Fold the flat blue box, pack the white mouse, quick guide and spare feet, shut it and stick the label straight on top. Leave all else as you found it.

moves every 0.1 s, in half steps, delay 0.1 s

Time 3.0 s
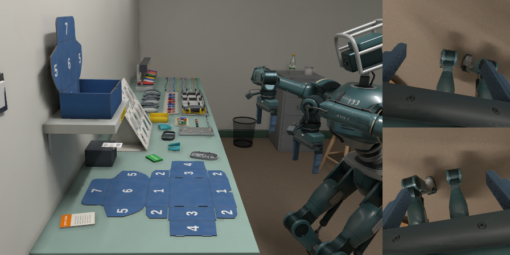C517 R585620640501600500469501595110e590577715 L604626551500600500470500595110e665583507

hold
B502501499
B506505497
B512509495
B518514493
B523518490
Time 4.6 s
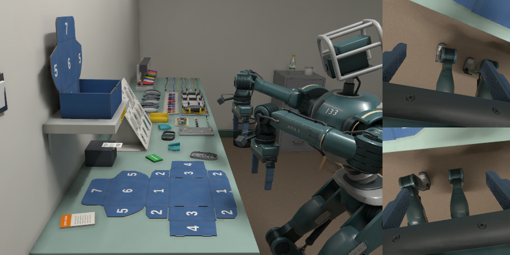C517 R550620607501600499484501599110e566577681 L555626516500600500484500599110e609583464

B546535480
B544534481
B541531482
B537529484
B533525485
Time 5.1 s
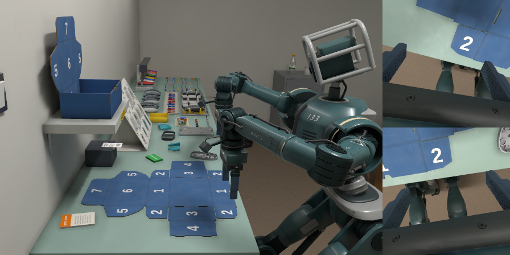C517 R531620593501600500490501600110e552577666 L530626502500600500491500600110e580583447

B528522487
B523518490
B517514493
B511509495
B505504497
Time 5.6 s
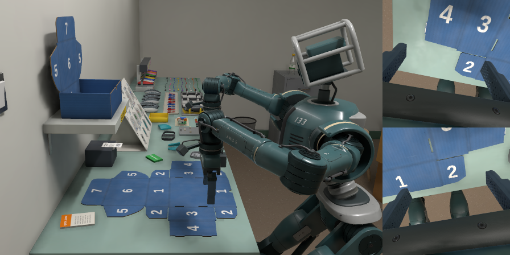C517 R522620587501600500494500600110e545577659 L517627496500600500494500600110e565583439

hold
hold
hold
hold
R474508522502500500460 L482504500498500500460
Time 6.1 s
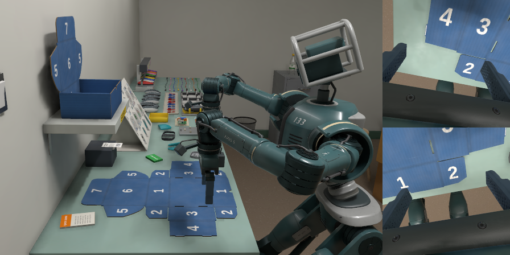C517 R522620587501600499494501600110e545577659 L517626496500600500495500600110e565583439

R448518546502500500460 L466506500498500500460
R436524558502502500460 L458508500498502500460
R436522556502502500460 L458508500498500500460
R438520554504502502460 L458508500498500500460
R436520556504500502460 L458508500496500500460
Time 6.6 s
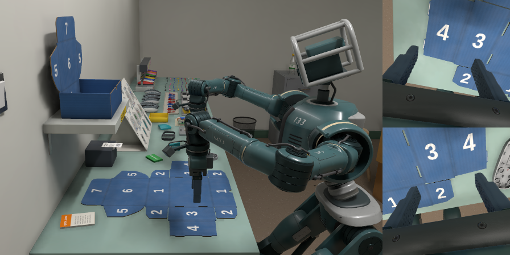C517 R506626600500600502495498600072e547582662 L507628496500600498495502600070e559584443

R436520556504500500460 L458508498496502500460
R442520552502502500460 L462506498498502500460
R464512532502502502460 L476504500500500500460
R488504512502500502460 L492502500500500500460
R500500500500500502464 L500500500500500502466
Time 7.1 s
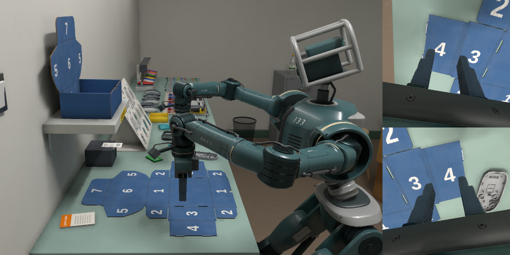C517 R494630611500600504496496600027e547584663 L499630496501600497496503600025e555584448

R500500498500500500500
hold
hold
R476526488 L476526508
R452554478e470516466 L452556514
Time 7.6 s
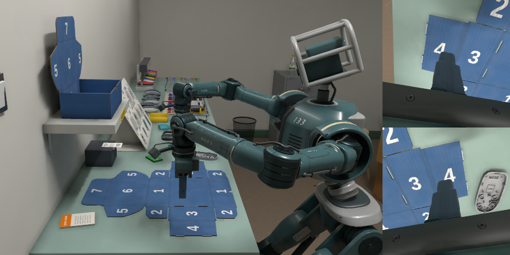C517 R493631610500600503496497600000e546585662 L498631496499600497495503600000e554585449

R440570474e464522456 L440572518498500498500
R442568474e466524454 L442570518
R448566476e470528456 L448566516
R454564478500498502500e474526458 L454566512
R472558486 L472558508
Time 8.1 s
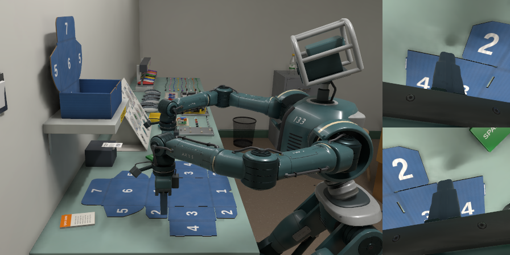C517 R478649603500600504495496600000e537591649 L483649500501600496495504600000e545593460

R490546496 L490548504
R498524500 L498524500
hold
hold
hold
R498500498 L502506502
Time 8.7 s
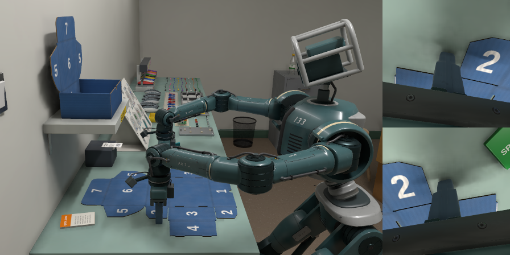C517 R477656602500600504495496600000e536594648 L482655501500600496495504600000e544596462

R498500494 L500502506
R500500484 L500500518e492494510
R502500476 L500500530e494494516
R500500482 L500500522e496496512
hold
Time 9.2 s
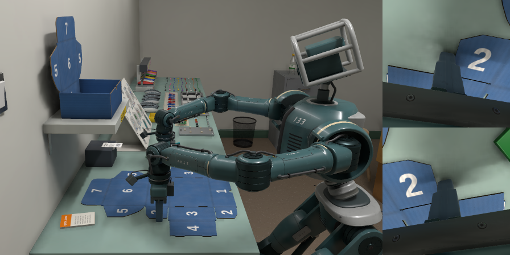C517 R477655599500600504495496600000e535594646 L481655505500600496495504600000e543595464

hold
hold
R500500494 L500500506
R500500490 L500500508
L500500510
hold
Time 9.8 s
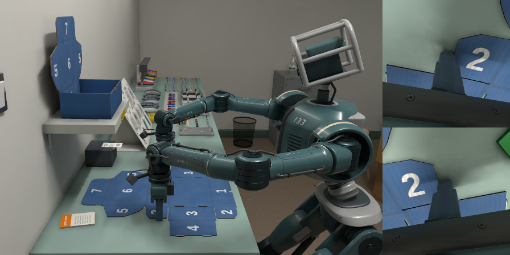C517 R477655599500600505496495600000e535594645 L481655505500600495495505600000e543595464

R502500490
hold
R502498490 L500498510
R500488488498500500500 L500490510502502500500
R500476486500500500500 L500476512500502500500
R500464482 L500464518
R502458476 L498458524502500500500
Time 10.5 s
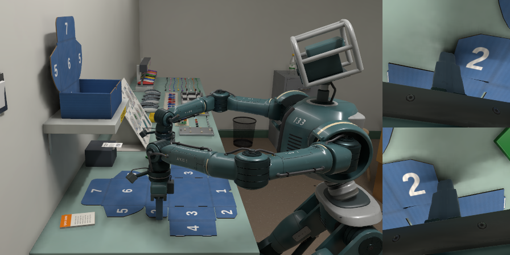C517 R477652598500600507496493600000e534592644 L481652505501600493495507600000e542593465

R502456468 L498456532
R502464470496498500500 L498460532
R500488498492498500500 L500486504508502500500
R500516530490498500500 L500516470512500500500
R500538538492500500500 L502538460510500500500
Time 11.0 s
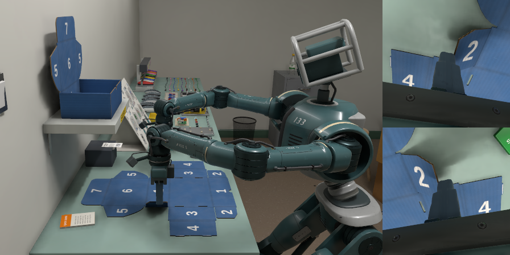C517 R477645596499600504495496600000e535590645 L481644508501600496496504600000e543591465

R500546524494500500500 L502546474506500500500e512520476
R500542500494500498500 L500540502506500500500e506512492
R500522478492500498500 L498522522508500500500
R500484464492500500500 L498484534508500502500
R500452460490500500500 L498454540510500502500
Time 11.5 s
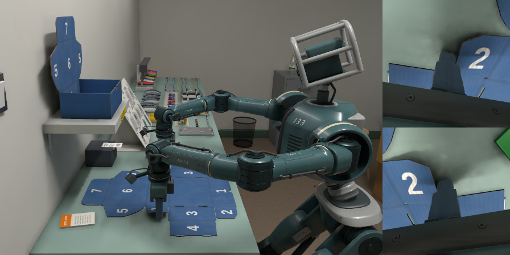C517 R477653598500600497495503600000e536594647 L481652506501600503495497600000e544594463

R502446440482500500500 L498446562518500502500
R504462428474500500500 L496462574526500500500
R504486422470500498500 L496488578530500500500
R502502428472500498500 L496502572528500502500
R502524434484500500500e490514478 L498524566
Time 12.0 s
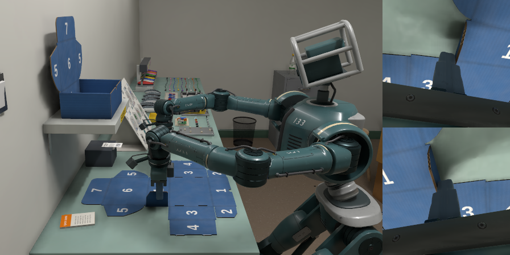C517 R478643582501598478496522597000e534594644 L481642521499598522495478597000e542595466

R502542442498500502500 L498542558502500500500
R502554456508500500500 L498554544492500500500
R500548472510500500500 L498548530490500500500
R500490492506500500500 L500490508492500500500
R506426514504500500500e498486500 L506426486496500500500e502456492
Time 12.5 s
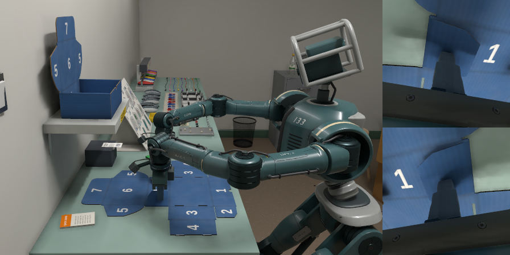C517 R479653570501598479495521598000e531596636 L480652533499598521495479598000e539598474

R522398544512500502500e512442530 L524396458488500500500e512436470
R546410568522500502500 L550408436480500498500e522442452
R576448574520500500500 L582448434482500498500e536460428
R604494570512500498500 L606492438486500498500
R616518568508500500500 L620514442490500498500
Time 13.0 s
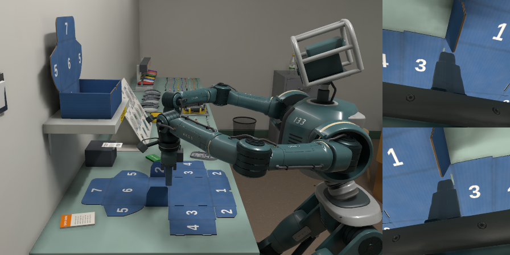C517 R490634584500600492495508600000e538586651 L493633521499600509495491600000e547586459

R620522566508500500500 L624520444492500498500
R620524564508500498500 L624524444492500498500
R616532560508500498500e564510570 L620530448492500498500
R598552546510500498500e548516548 L602550462490500498500
R572572526510500498500e526522526 L576572480490500498500
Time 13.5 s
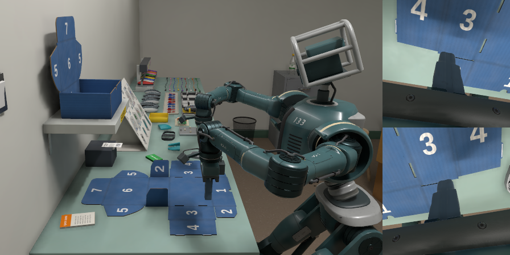C517 R521641601499600499495501600000e554589671 L525640506499600501495499600000e563589440

R540576510e508526508 L542578492
R518564500504500498500 L516564502498500498500
R506536486 L504536514498500498500
R502510476 L500510524
R500490480 L500490520498500500500
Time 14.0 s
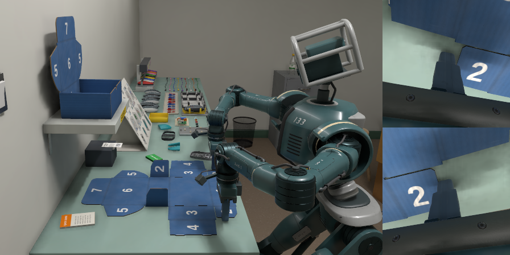C517 R528655601500600504496496600000e553593670 L533654507501600496495504600000e561594440

R500478484500498502500 L498476516
R500464480 L498464522502502500500
R500456474 L498458528
R500456474498500500500 L498456526e486474516
R500462480 L498460518
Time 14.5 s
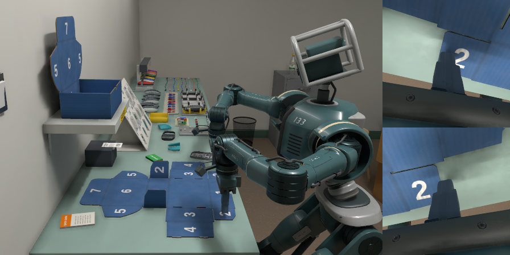C517 R528648598499600505495494600000e550590667 L532647511501600494496506600000e558590444

R500484508494500500500 L500484492506500500500
R500510536492500498500 L502512464510500500500
R500536540492500498500 L504536460
R500548524494500500500 L502546474504500502500
R500542500494500500500 L500540502506500500500
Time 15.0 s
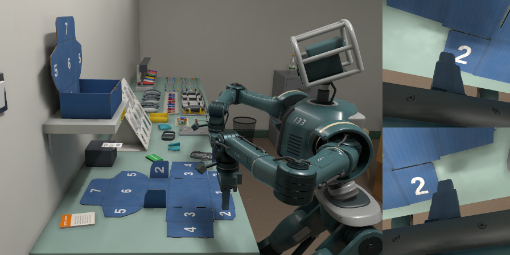C517 R528649602500600500495500600000e556593673 L533648506501600499496501600000e564592438

R500520478492500500500e492504492 L498522522508500500500
R500484464492500500500e484490486 L498486534508500500500
R500454460492500500500e482482484 L498454540508500502500
R502446450484500500500e486482486 L496446552516500502500
R504458438474500500500 L496456564526500502500
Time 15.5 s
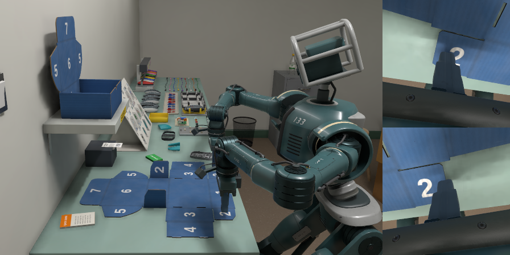C517 R528647595500600493495507600000e553591670 L532646513500600506496494600000e561591441

R504480432470500498500 L496480568530498500500
R504502430474500498500 L498502570528500500500
R502524436 L498526564e472516528
R502540444498500500500 L498542556500500500500e460512540
R500552456506500500500 L498552544492500500500e458512544
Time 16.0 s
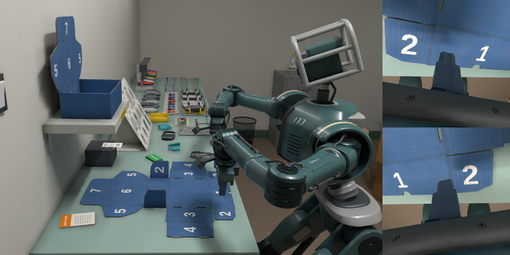C517 R529646577501597474495526597000e547594664 L531645531499597526496474597000e555595447

R500546472510500500500 L498546530490500500500
R500492492 L498492508
R496432512504500502500 L496430488496500500500
R484404542512500502500e514442514 L490402458488500500500
R472410566520500500500 L478410432480500500500
